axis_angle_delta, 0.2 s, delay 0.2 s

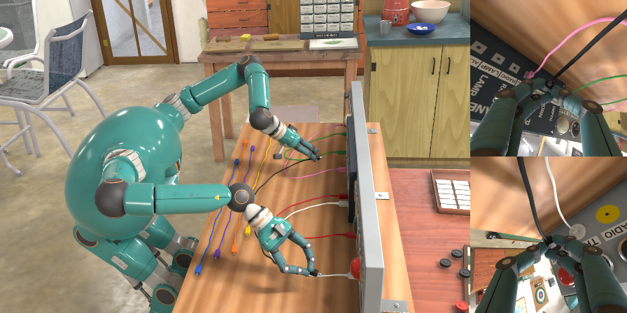R 681 -475 911, 70 -18 -69, 51 81 30, 0, tips 0 -10 145, 12 14 147, -12 0 143. L 633 76 919, 67 30 -69, -61 74 -28, 0, tips 0 11 145, 12 -13 147, -12 0 143. Base. Camera 800 -1381 1717, -25 84 -47, 97 24 -8

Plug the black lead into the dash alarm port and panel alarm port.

right position: 4.2 -3.8 -1.3; rotation: -0.02 -0.05 1.00 14.5; thumb: 0.0 0.7 -0.3; index: 0.0 -1.3 -0.5; middle: 0.0 0.0 0.0
left position: 3.7 -8.8 -1.2; rotation: -0.03 0.00 -1.00 14.3; thumb: 0.0 -1.3 -0.6; index: 0.0 1.7 -0.8; middle: 0.0 0.4 -0.3
base: 0.0 0.0 0.0
